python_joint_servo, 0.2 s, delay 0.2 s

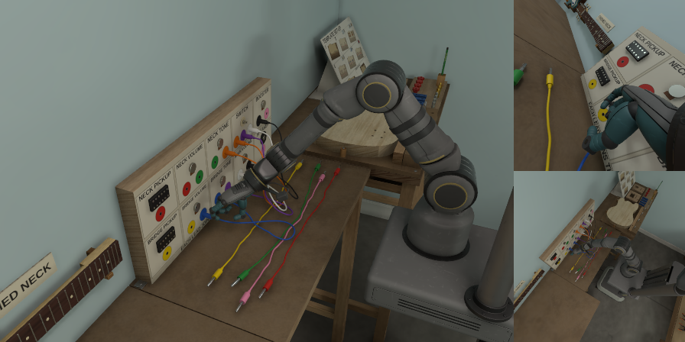R joints -7 33 -6 109 -78 -35 45, 553 127 74, 24 15 -96, 65 71 28, 24, tips 14 14 91, 14 64 92, 6 36 62. Torso joints 588. Base. Camera 75 902 797, 38 -76 -53, -90 -43 -2
arm.servo_j([-0.122, 0.577, -0.100, 1.902, -1.357, -0.610, 0.786])
arm.gripper.move(0.024)
arm.move_thumb(0.014, 0.014, 0.091)
arm.move_index(0.014, 0.064, 0.092)
arm.move_middle(0.006, 0.036, 0.062)
torso.move(0.588)
base.move(0.000, 0.000, 0.000)

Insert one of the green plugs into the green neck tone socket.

arm.servo_j([-0.162, 0.467, -0.058, 2.107, -0.994, -0.515, 0.806])
arm.move_thumb(0.014, 0.014, 0.090)
arm.move_index(0.013, 0.064, 0.091)
